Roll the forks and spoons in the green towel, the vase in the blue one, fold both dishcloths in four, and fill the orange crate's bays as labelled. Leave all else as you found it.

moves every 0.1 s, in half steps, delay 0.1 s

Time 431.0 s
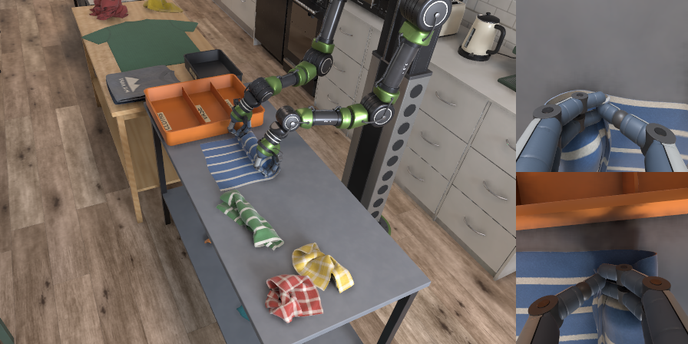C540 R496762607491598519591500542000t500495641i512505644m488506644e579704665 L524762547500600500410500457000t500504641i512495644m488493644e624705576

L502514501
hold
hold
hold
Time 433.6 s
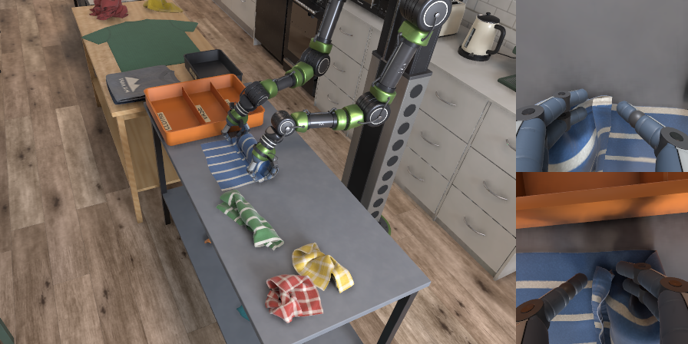C540 R492764606491598519591500542037t500474646i512525646m488531647e576703662 L520764545500600500410500456034t500526646i512475646m488475647e619704575

R494474499 L498476495
R497482501 L498482495
hold
L502496501
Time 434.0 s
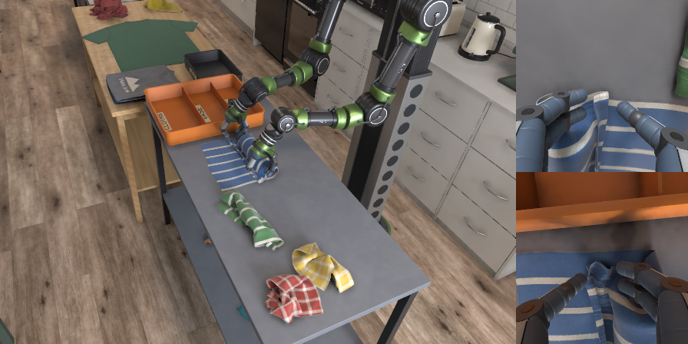C540 R491760605491598519591500542034t500474646i512525646m488526647e575702661 L519760544500600500410500457034t500526646i512475646m488475647e619704574

hold
hold
hold
hold
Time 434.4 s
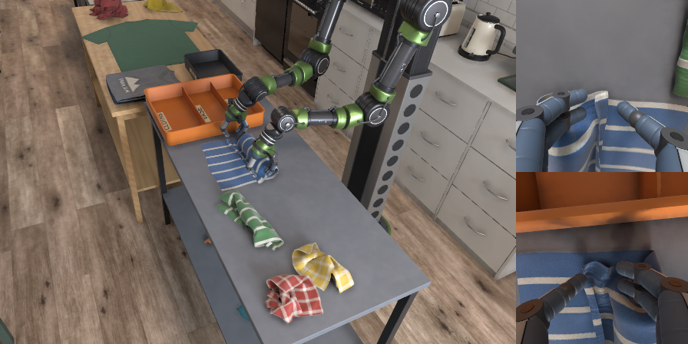C540 R490760605491598519591500542034t500474646i512525646m488525647e575702662 L519760544500600500410500456034t500526646i512475646m488475647e619704574

hold
R501498503 L501498503
hold
hold
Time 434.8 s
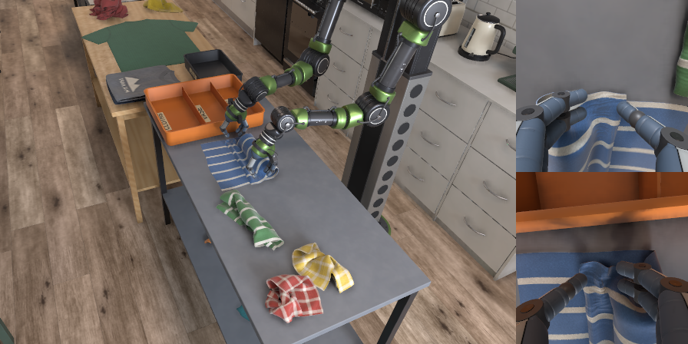C540 R490760606491598519591500542034t500474646i512525646m488525647e575702662 L519760544500600500410500456034t500526646i512475646m488475647e619704574

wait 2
R506482501498500499500 L502486496500498500500
R509466500495500497500 L504474491500496500500
R511454501493500497500 L503462488500494500500
R511454501493500497500 L504460486500494500500
